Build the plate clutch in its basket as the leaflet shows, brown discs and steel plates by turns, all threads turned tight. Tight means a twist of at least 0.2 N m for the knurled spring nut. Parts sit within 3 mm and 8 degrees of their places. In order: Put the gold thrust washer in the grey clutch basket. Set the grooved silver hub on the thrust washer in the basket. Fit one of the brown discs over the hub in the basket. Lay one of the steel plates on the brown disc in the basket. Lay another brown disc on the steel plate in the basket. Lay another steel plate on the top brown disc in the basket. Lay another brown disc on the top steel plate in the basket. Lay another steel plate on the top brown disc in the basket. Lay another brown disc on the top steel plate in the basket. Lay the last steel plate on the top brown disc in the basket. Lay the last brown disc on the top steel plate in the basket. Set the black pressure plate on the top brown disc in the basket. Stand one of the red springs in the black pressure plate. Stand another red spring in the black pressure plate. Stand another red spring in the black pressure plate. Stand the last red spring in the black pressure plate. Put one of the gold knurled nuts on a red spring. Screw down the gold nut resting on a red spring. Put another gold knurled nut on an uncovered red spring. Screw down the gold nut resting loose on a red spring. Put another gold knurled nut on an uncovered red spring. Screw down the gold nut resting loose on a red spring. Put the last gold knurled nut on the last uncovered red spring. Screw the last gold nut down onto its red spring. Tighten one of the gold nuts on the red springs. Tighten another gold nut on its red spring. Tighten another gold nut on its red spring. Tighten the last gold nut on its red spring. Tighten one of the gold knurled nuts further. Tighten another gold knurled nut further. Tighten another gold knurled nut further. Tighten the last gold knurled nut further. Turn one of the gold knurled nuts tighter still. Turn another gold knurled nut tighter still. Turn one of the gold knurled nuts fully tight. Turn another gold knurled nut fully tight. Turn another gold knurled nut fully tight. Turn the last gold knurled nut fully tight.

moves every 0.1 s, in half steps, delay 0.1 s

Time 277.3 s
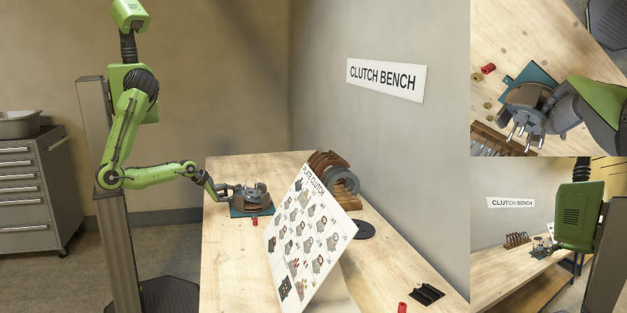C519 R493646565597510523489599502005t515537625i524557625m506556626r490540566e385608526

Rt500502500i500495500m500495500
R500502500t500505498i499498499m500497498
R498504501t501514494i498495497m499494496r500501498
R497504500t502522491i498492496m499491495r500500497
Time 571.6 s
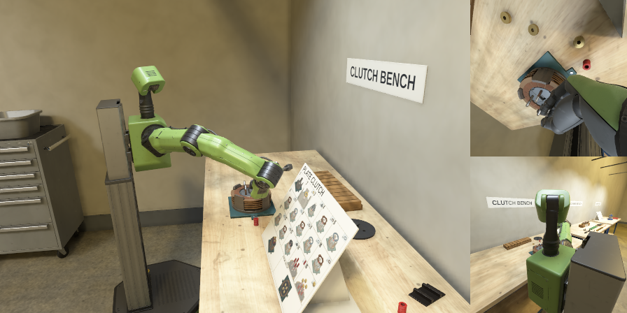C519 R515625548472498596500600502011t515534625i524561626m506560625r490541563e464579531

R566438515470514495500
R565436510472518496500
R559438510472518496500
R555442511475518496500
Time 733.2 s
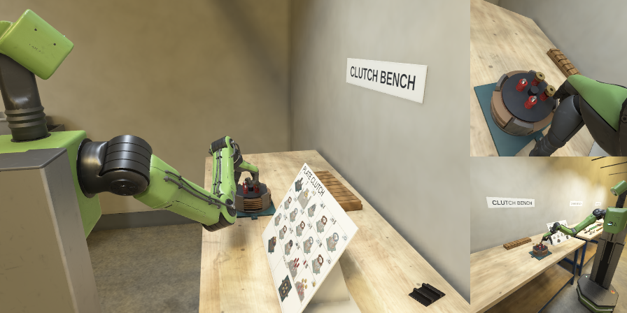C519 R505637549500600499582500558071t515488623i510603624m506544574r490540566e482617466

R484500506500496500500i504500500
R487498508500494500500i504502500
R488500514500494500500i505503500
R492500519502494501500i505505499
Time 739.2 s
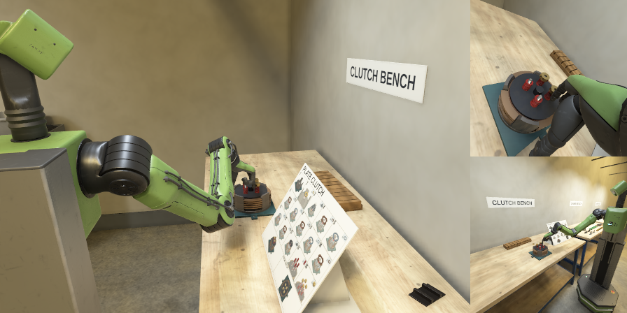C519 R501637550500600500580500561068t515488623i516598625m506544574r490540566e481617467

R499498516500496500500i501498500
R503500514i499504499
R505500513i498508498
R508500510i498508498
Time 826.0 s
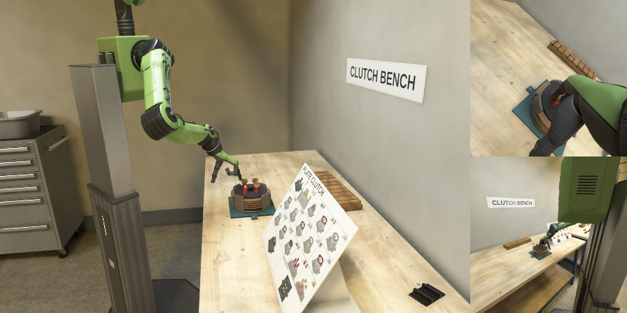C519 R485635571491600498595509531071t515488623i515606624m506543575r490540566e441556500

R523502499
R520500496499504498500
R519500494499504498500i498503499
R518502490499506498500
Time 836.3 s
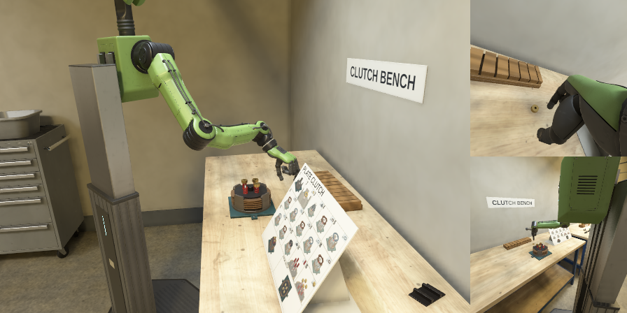C519 R549634563506600495586492449024t515520624i515574625m506543573r490540565e467575532

R575542457507536504500t500499500i500501500
R559538459507528504500t500504500i500496500
R533542471505504503500t500499500i500501500
R512550486502480499500
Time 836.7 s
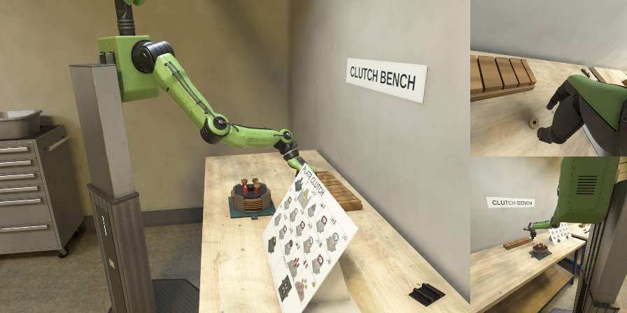C519 R565644555500600499570500429023t515520624i515573625m506543574r490540566e480574548

R498550494499470498500
R496540495499474498500
R497524497499484498500
hold
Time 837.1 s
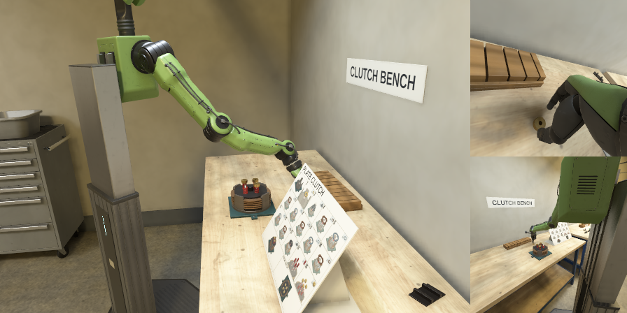C519 R566654553499600500580500440024t515519624i515574625m506543574r490540566e481574552

hold
hold
hold
hold
hold
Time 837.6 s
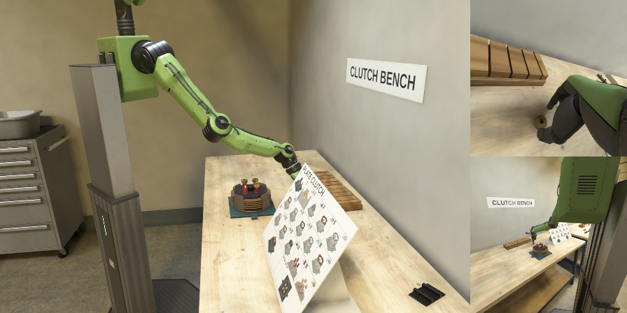C519 R566655553500600500582500443025t515519624i515574625m506543574r490540566e480575551

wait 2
R499508498500496500500
R499514498500492500500
R498518501500490500500
R499518502500490500500
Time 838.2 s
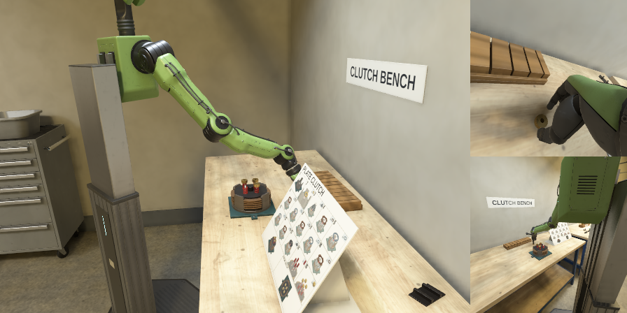C519 R566657553500600500584500446025t515519624i515574625m506543574r490540566e480575552

R499518502500492500500
R498514501500492500500
R498508501
hold
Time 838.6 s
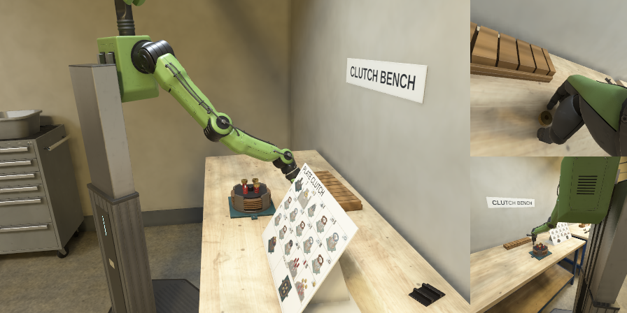C519 R566660553500600500587500451025t515519624i515574625m506543574r490540566e481575554

hold
Rt500504500i499497500
Rt500505500
Ri500496500
Rt500504500i500496500
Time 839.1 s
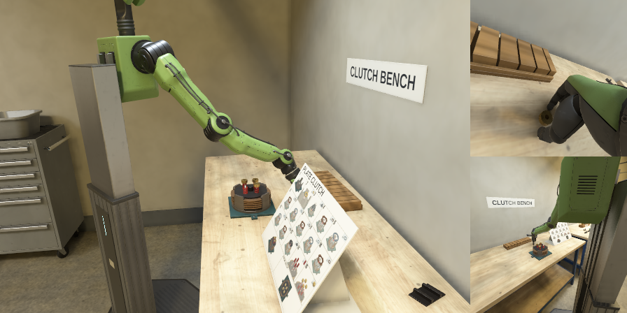C519 R566660553500600500587500451021t515522624i515573625m506543574r490540566e481575554

R499502498t500503500i500496500m500500501
Rt500504500i500496500
Rt500504500i500495500
Rt500504500i500495500
Rt500504500i500495500
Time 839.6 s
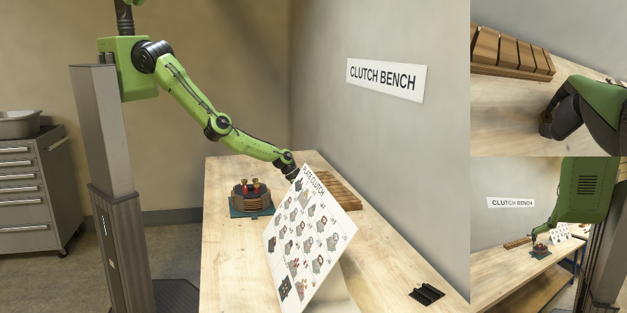C519 R566660553500600500587500451014t515527624i515568625m507543574r490540566e481575554

Rt500504500i501494500
Rt500501500i501497500
Rt500505499i501493498m500500499r500500499
Rt501509497i502489496m500500497r500500497
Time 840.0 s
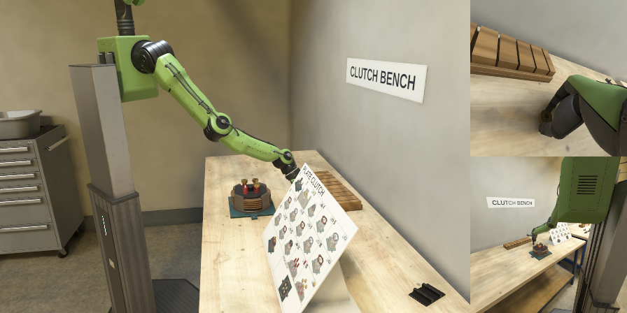C519 R566660553500600500587500451012t515528625i515567626m507543574r490540566e481575554

Rt501511497i501488497
Ri501490497m500500497r500500497
Rt501511497i501489497m500500497r500500497
Rm500500497
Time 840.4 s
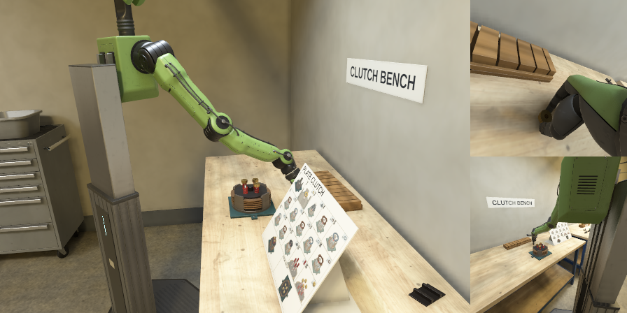C519 R566660553500600500587500451010t515529624i515565625m507543571r490540562e481575554

Rm500500497r500500497
hold
R500500500m500500497r500501497
R500486500500508500500
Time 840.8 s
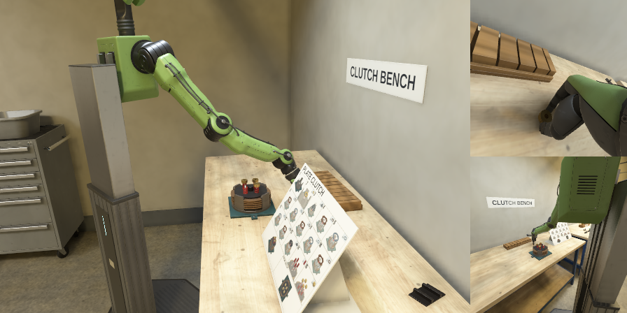C519 R566660553500600500587500451010t515529624i515564625m507543567r490540559e481575554

R498470501500516500500t501509498i501491498m500500497r500501498
R492460500499514498500t501506499i501495499m500501498r500501499
R479460500497508497500t501505499i501496499r500501500
R455458497494498495500m500500501r500500501
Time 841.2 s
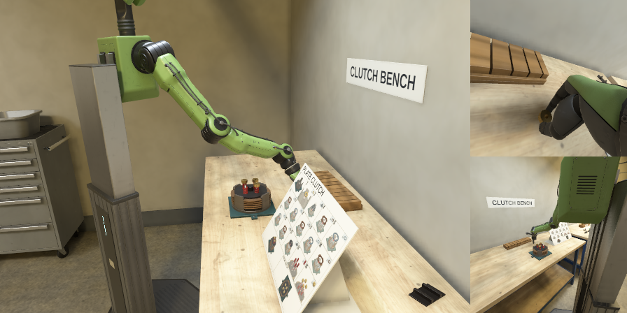C519 R565655553501600499583499444011t515529624i515565625m507544564r490542557e479575550

R435454492492490494500i501494499r500500502
R418452491492488494500t501507498i501493498r500500501
R412448493493490496500t501508498i501492498
R408446494491494498500t501509498i501491498m500501499r500501499
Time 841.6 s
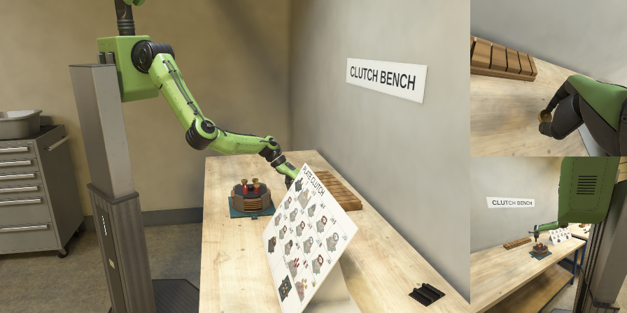C519 R551644551506600494586492449010t516529624i515565625m507544565r490542558e468575532

R409448496491496498500t501510497i501490497m500501498r500501498
R408452499t500511497i501489497
R406456499
R402464502501500502500
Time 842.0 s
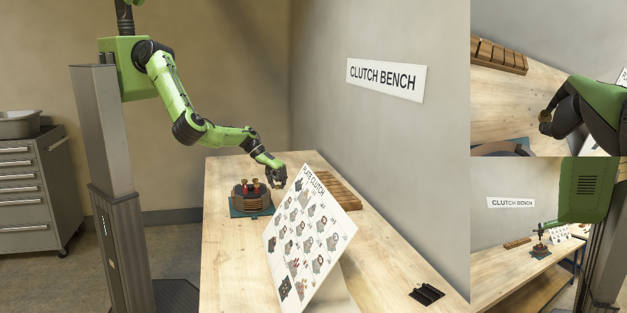C519 R532633550508599489587488452010t516530624i515565625m507545563r490543556e461565515

R400474507504498505500t501511497
R402490515509494508500
R412504518514490511500
R430510517514490511500
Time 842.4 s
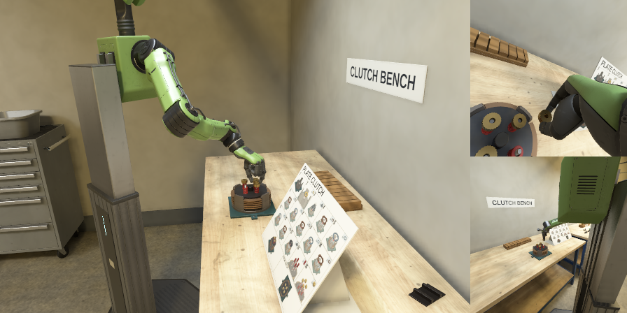C519 R512628551505600494588493454010t516530624i515565625m507545563r490543556e456555505

R450512515511494507500
R474508510506496505500t501509498i502491498
Rt501505499i501494499
Rt500504499i500495499m500500501r500499501
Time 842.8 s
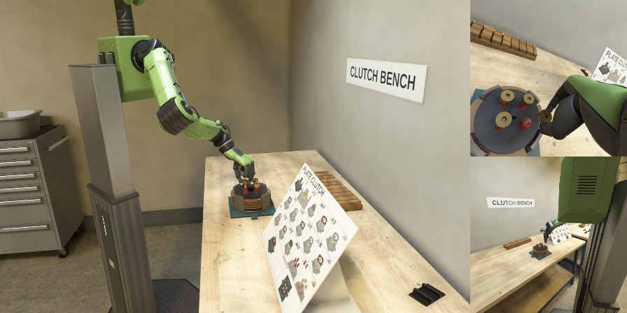C519 R503629554501600500591500458010t516530624i515565625m507545563r490543556e453553501

Ri500495499m499500502r500499502
Rm499499503
Rr500500502
hold
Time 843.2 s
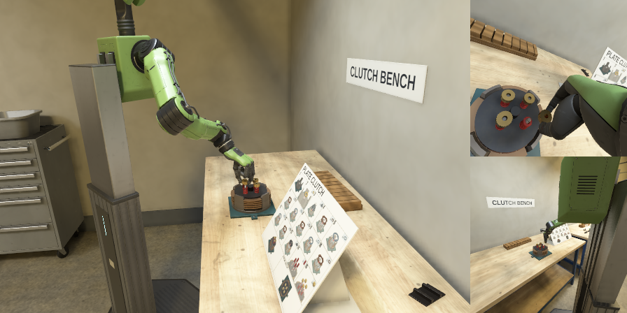C519 R503629554500600500591500458011t516529624i515565626m506544566r490542558e453553501

R498502501
hold
R498500501500500500500
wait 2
B500500504
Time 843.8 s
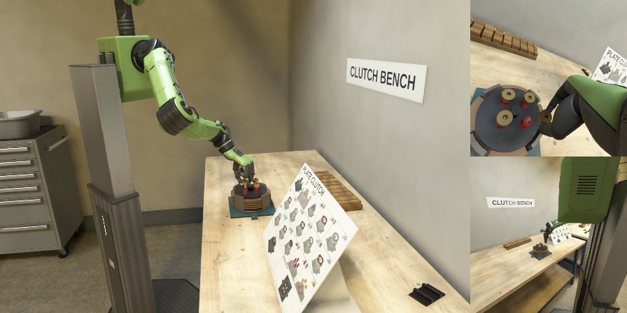C519 R503630554500600500591500458010t516529624i515565626m506543566r490542559e452553501

B500500513
B500500521
B500500519
R501500502
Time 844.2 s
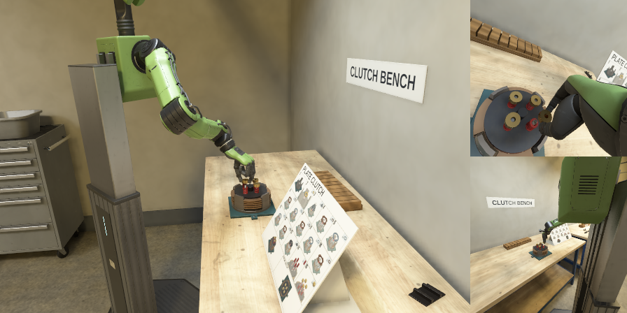C519 R504630558500600500592500461010t516529624i515565626m506543566r490542559e455553503

hold
hold
B500500500
R500500500500502500500
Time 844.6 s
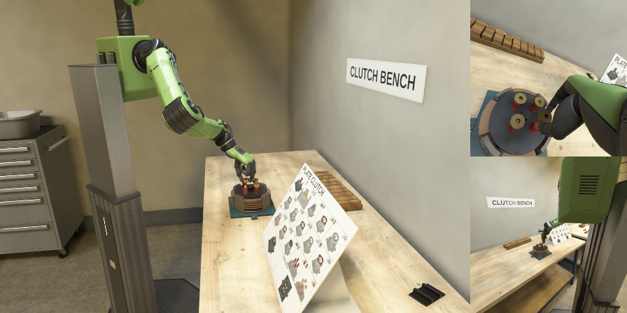C519 R504630560500600500593500462010t516529624i515565626m506543566r490542559e457553505

R500500500500506500500
R500502500500508500500
R500502500500508500500
R500500498500506500500
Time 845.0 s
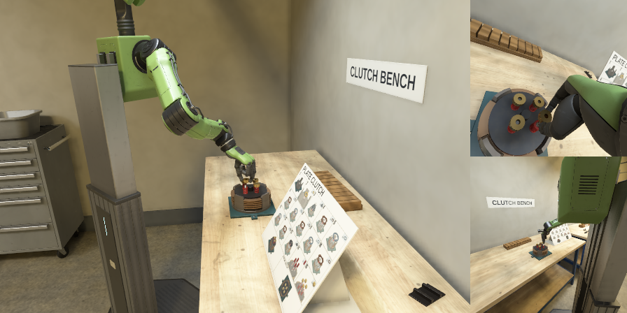C519 R504630560500600500591500458010t516529624i515565626m506543566r490542559e456554505

R500500498500506500500
R500502500500508500500
R500502500500508500500
R500502498500508500500
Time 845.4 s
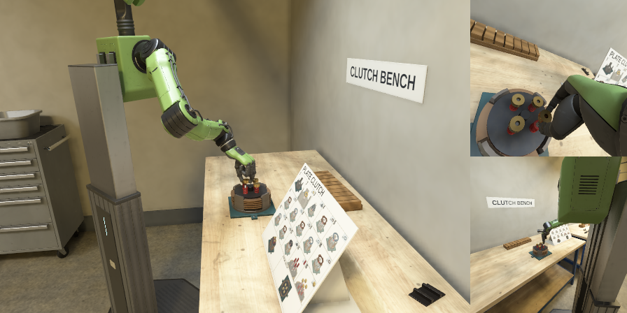C519 R504630559500600500589500454010t516529624i515565626m506543566r490542559e455556506

R500500498500508500500
R498500500500508500500
R498500500500506500500
R498502500500506500500
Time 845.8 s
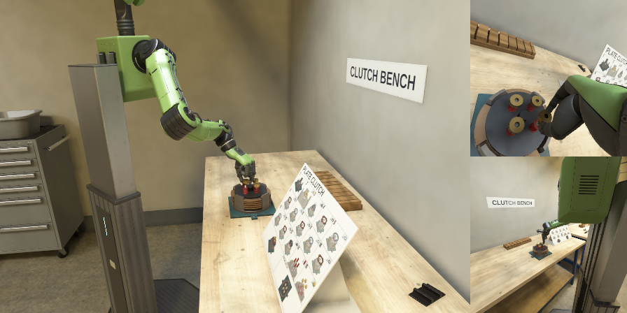C519 R504631559501600500586499449010t516529624i515565626m506543566r490542559e454558507

R498502500500508500500
R498502500500508500500
R498502500500508500500
R498502500500508500500
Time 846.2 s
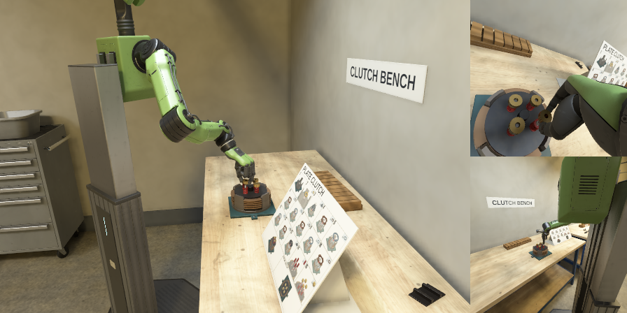C519 R504631559500600500583500445010t516529624i515565626m506543566r490542559e453560508

R498502500500506500500
R498502500500506500500
R496502501500508500500
R498500500500508500500
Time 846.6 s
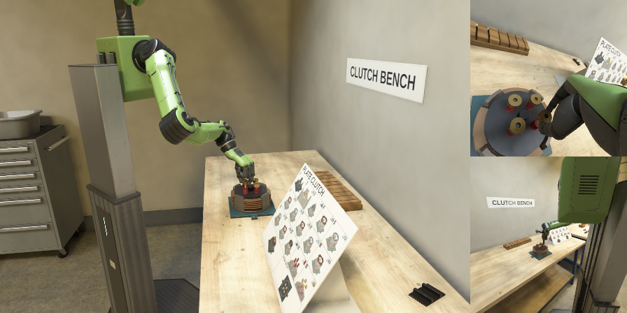C519 R503632559500600500580500440010t516529624i515565626m506543566r490542559e452562510

R498500500500506500500
R500502500500504500500
R500502500500504500500
R500500500500504500500
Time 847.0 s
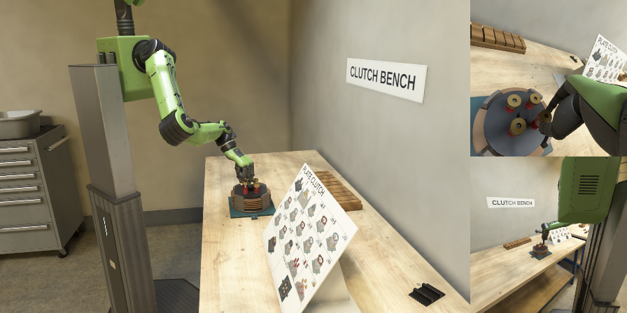C519 R503632559500600500578500437010t516529624i515565626m506543566r490542559e451564511

R500500500500504500500
R500502500500504500500
R500502500500504500500
R500500500500504500500
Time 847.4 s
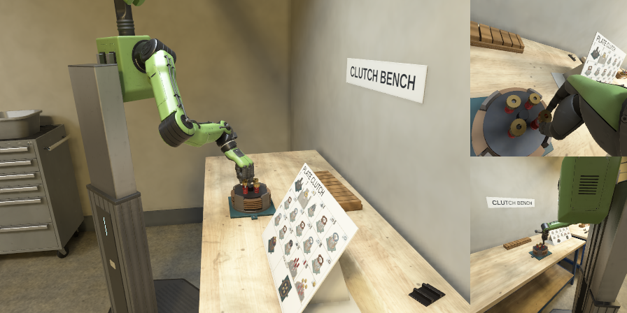C519 R503632559500600500576500435010t516529624i515565626m506543566r490542559e451565511

R500500500500504500500
R500502502500504500500
R498502500500504500500
R498500500500504500500
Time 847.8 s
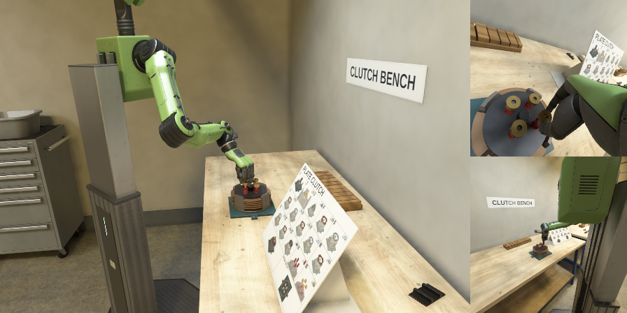C519 R503633559500600500574500433010t516529624i515565626m506543566r490542559e450566512

R500500500500504500500
R500500500500504500500
R500502500500504500500
R500502502500504500500
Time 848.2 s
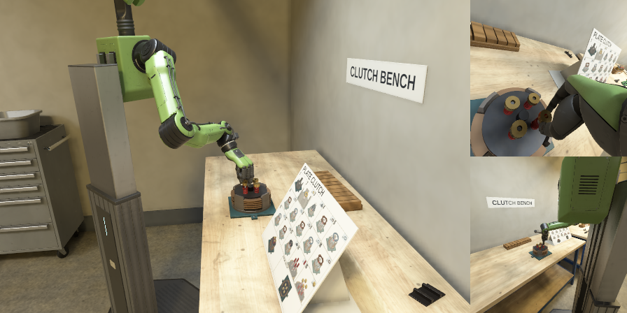C519 R503633559500600500572500430010t516529624i515565626m506543566r490542559e450567513

R500502502500504500500
R498500500500504500500
R498500500500504500500
R500502500500504500500
